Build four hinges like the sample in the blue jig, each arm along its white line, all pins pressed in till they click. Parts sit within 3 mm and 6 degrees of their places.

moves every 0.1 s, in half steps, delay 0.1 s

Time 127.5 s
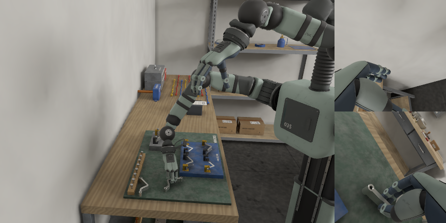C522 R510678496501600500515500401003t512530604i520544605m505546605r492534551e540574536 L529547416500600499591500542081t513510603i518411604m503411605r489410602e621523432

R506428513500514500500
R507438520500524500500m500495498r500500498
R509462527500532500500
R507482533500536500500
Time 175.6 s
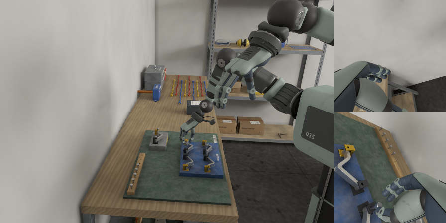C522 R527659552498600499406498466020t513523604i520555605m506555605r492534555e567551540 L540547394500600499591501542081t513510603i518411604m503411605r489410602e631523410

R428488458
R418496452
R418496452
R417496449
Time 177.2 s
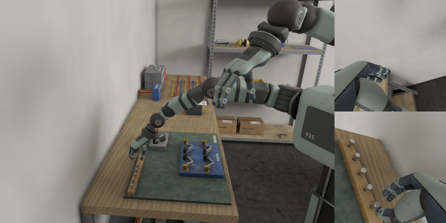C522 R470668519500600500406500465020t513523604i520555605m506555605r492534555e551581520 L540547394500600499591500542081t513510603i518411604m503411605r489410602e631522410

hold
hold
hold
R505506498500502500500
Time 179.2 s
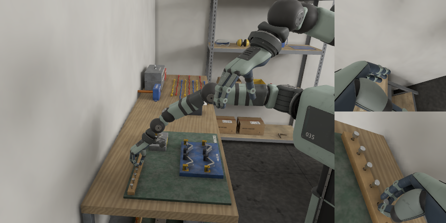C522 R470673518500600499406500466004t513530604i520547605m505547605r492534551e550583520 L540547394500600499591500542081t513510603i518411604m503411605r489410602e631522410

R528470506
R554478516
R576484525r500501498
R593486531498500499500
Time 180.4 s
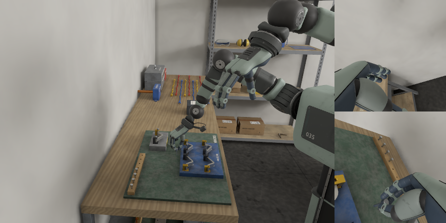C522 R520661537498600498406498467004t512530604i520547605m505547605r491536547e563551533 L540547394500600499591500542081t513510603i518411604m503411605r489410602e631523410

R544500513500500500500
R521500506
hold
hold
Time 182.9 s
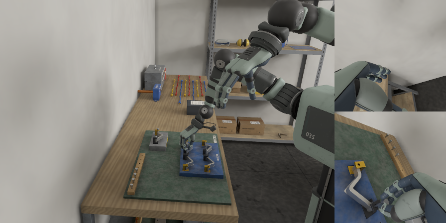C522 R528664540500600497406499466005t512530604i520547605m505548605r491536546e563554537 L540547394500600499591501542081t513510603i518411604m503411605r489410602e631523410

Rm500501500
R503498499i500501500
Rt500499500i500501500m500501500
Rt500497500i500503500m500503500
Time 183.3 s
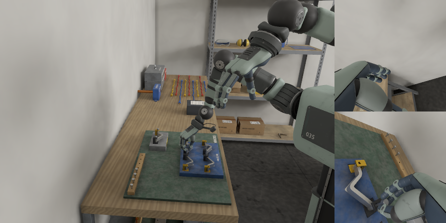C522 R528665540500600497406499466008t512529604i520549605m505549605r491536546e563554537 L540547394500600499591501542081t513510603i518411604m503411605r489410602e631523410

Rt500496500i499505500m500504500
Rt500497500i500504500m500504500r500500501
Rr500499504
Ri500501500
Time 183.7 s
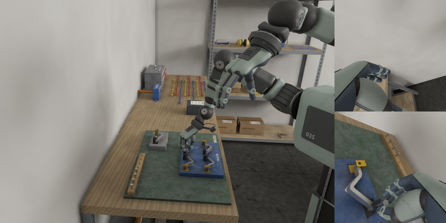C522 R528665540500600497406499466015t512525604i520553605m505553605r491536547e563554537 L540547394500600499591500542081t513510603i518411604m503411605r489410602e631523410

R503496499t501499500i500502500m500502500r501499504
R504488500t501498500i500502500m500502500r501499505
R504480500
R503476497t500499500r500499503
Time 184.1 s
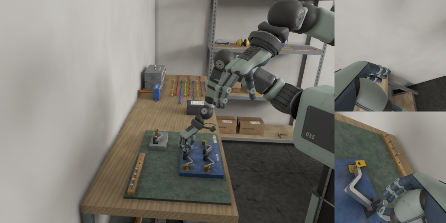C522 R528664540500600497406499466018t513524604i520555605m505555605r492534553e564553536 L540547394500600499591500542081t513510603i518411604m503411605r489410602e631523410

R503476499499500502500r500500502
R503484499
hold
hold
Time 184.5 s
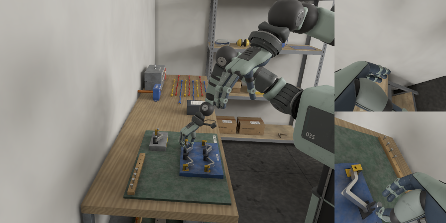C522 R528660540499600497406498466019t513523604i520555605m505555605r492534555e565551535 L540547394500600499591500542081t513510603i518411604m503411605r489410602e631523410

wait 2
Rt503501500i500504501m500501500
Rt523512498i501518501m500510503r500499505
Rt539528487i502540495m500538502r499505526
Rt539542474i502554481m499554494r496539544
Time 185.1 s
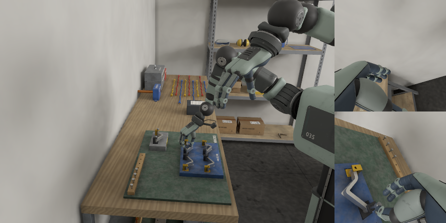C522 R528660540499600497406498466023t526528604i520566606m505561607r492533559e565551535 L540547394500600499591500542081t513510603i518411604m503411605r489410602e631523410

Rt518549464i501543479m499559479r495583524
Rt498540468i500523484m499538479r496578504
Rt490525479i500509493m499518485r495548486
Rt494509492i499500501m499503496
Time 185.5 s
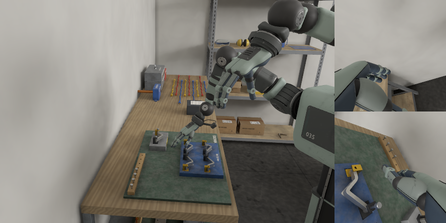C522 R528660540499600497406498466030t557576571i522614588m504623593r488603596e565551535 L540547394500600499591500542081t513510603i518411604m503411605r489410602e631523410

Rt497496503i495483513m499482512r499495503
Rt495483511i492455522m499440515r502459514
Rt486471511i494435517m501417488r505425495
Rt476463503i497442506m502432463r505430467
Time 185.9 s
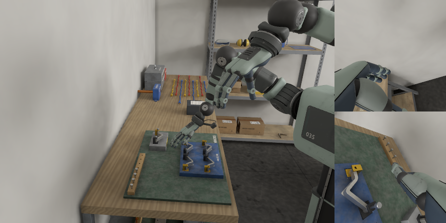C522 R528660540499600497406498466009t548580568i517599599m503604602r486604595e565551535 L540547394500600499591500542081t513510603i518411604m503411605r489410602e631523410

Rt474467496m502468464r503459455
Rt483480494i501486497
Rt492490497i501495498m500498494
Rt495496498m500499495
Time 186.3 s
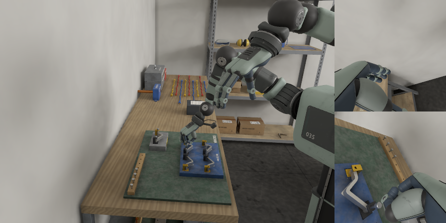C522 R528660540499600497406498466000t523541571i514544606m505537568r491534559e565551535 L540547394500600499591500542081t513510603i518411604m503411605r489410602e631523410

R504498500499500502500t498498498i500499500m500500496r500500499
R504498500496500505500t498500498
R504498501493500512500
R505498504488500521500i499500500
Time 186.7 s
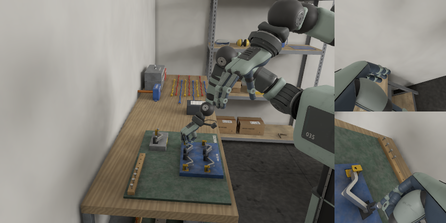C522 R528660540496600495406495466000t518537569i515541605m505536563r492534556e566552539 L540547394500600499591500542081t513510603i518411604m503411605r489410602e631523410

R507500505484500526500i500499500
R506500507483500528500t500500499
R505500504486500525500
R504502501491500518500
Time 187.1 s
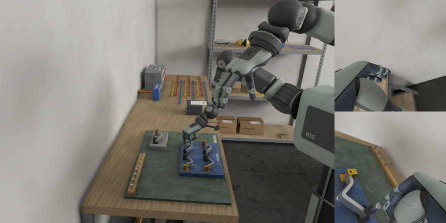C522 R528660541480597485408476468000t518537568i515540605m505537563r492534556e569558549 L540547394500600499591500542081t513510603i518411604m503411605r489410602e631523410

R503502499495500509500
hold
hold
hold
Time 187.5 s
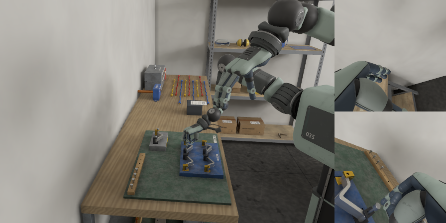C522 R528661541472594480411467469000t518537567i515540604m505537563r492534556e571563555 L540547394500600499591500542081t513510603i518411604m503411605r489410602e631523409

hold
R504504500
R506510500499498502500
R504510500
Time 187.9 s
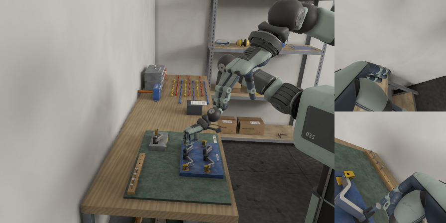C522 R528661541473594480411468469000t518537567i515540604m505537563r492534556e572563555 L540547394500600499591501542081t513510603i518411604m503411605r489410602e631523410

R504508500
R504510500
R504512500
R506514502
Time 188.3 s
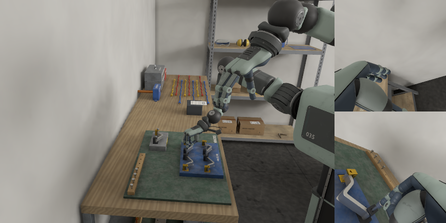C522 R528663541472594479411466469000t518537567i514541605m505537563r492534556e572566557 L540547394500600499591501542081t513510603i518411604m503411605r489410602e631523410

R506518502
R502518501
R504516501
Ri500498499
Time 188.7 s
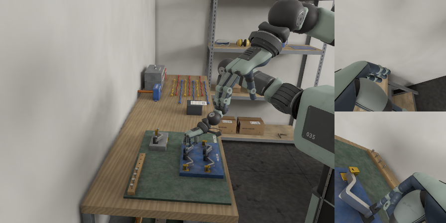C522 R528665541471593479411466469000t518537567i514541605m505537563r492534556e573568558 L540547394500600499591501542081t513510603i518411604m503411605r489410602e631523410

Ri500497499
hold
hold
R506518502
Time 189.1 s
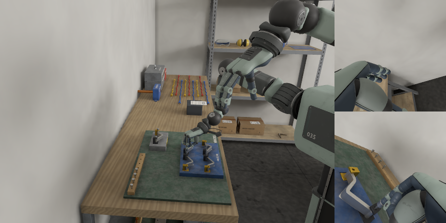C522 R528665541471593479412465469000t518537567i514542605m505537563r492534556e573568558 L540547394500600499591501542081t513510603i518411604m503411605r489410602e631523410

R506522502i500497499
R507528503
R507534503
R506534502
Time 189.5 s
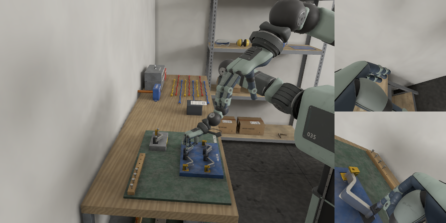C522 R528666541470593479412465469000t518537567i514541605m505537563r492534556e573569559 L541547394500600499591501542081t513510603i518411604m503411605r489410602e631523410

R506524502i501496499
R507524503
hold
hold
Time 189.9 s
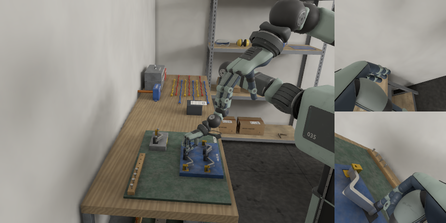C522 R528668541470593479412464469000t518537567i514541605m505537563r492534556e574572560 L541547394500600499591501542081t513510603i518411604m503411605r489410602e631523410

hold
R506512502
R507500505
R506480513i500495498
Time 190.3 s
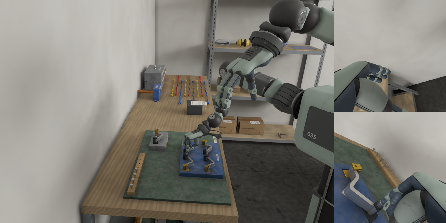C522 R529668541471593479412465469000t518537567i515542605m505537563r492534556e573571560 L541547394500600499591501542081t513510603i518411604m503411605r489410602e630523410

R507460526
R507458543i500499500
R508470552i499503501
R506484545
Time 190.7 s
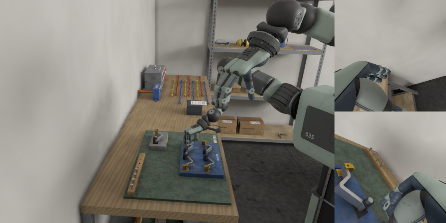C522 R529662548472594480411467469000t518537567i515538604m505537563r492534556e573565558 L540547394500600499591501542081t513510603i518411604m503411605r489410602e631523410

R503496531
R501500515
hold
hold
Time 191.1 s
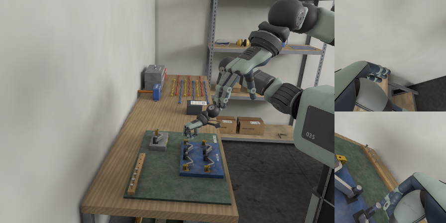C522 R529661554472594479411467469000t518537567i515538604m505537563r492534556e574566559 L540547394500600499591500542081t513510603i518411604m503411605r489410602e631523410

hold
R505502498502500501500
R505508498502502501500
R503512499
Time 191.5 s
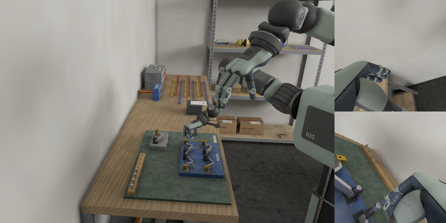C522 R529661554472594480411467468000t518537567i515538604m505537563r492534556e574566559 L540547394500600499591501542081t513510603i518411604m503411605r489410602e631523410

R503510499
R504508500
R506510500
R506514500
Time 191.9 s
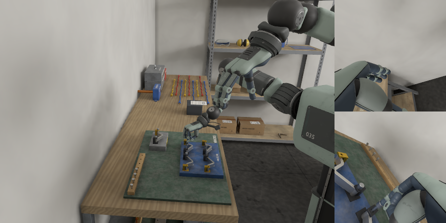C522 R529663554472594480411467469000t518537567i515539604m505537563r492534556e574568560 L540547394500600499591500542081t513510603i518411604m503411605r489410602e631523410

R504516500501500498500i500502501
R502516501i500502501
R504516501i500502501
Ri500501500
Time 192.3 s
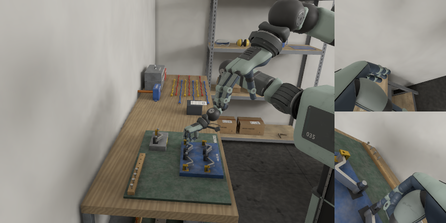C522 R529665554471594480411466469000t518537567i515541605m505537563r492534556e574570561 L540547394500600499591501542081t513510603i518411604m503411605r489410602e631523410

R504512500
hold
hold
R506514500i500501500
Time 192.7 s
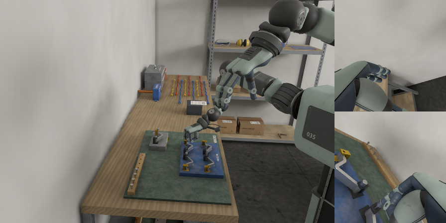C522 R529666554471594480411466469000t518537567i515540605m505537563r492534556e575570561 L540547394500600499591501542081t513510603i518411604m503411605r489410602e631523410

R506520500
R506526500
R504528500i499501500
R504522500
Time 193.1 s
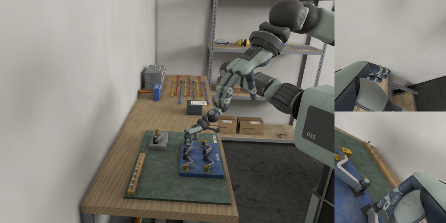C522 R529667554471594480411466469000t518537567i515540605m505537563r492534556e575572562 L540547394500600499591501542081t513510603i518411604m503411605r489410602e631523410

R508522501
hold
R506522502
Ri499501500
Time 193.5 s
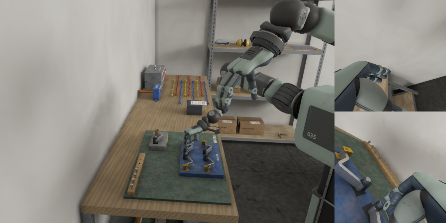C522 R529668554470593480412465469000t518537567i514540605m505537563r492534556e576573563 L541547394500600499591501542081t513510603i518411604m503411605r489410602e631523410

hold
hold
R506510502
R510498502
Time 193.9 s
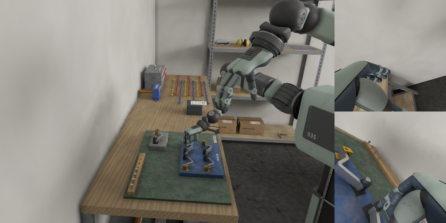C522 R529668554471593480411465469000t518537567i514540604m505537563r492534556e576573563 L541547394500600499591501542081t513510603i518411604m503411605r489410602e630523410

R520478499i499502500e497476490
R534460496e500466489
R558462494i500501500e511470500
R580474492e525480514
